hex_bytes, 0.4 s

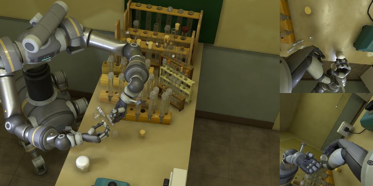R -126 1299 1101, 64 -22 74, 77 11 -63, 19, tips 13 23 104, 20 54 105, 6 55 105, -8 34 50, -18 34 45. L -98 1291 1130, -73 23 -64, -8 -97 -25, 25, tips 13 -13 91, 13 -66 91, 5 -36 62, -8 -34 56, -18 -32 50. Camera 1501, 2 70 71, 100 -3 0

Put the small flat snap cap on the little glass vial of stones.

7B87767E67B35A58AAF4580B7F380780080080080080080080080080080080080085A7C8772A5375B93DB04800800800800800800800800800800800800800800800
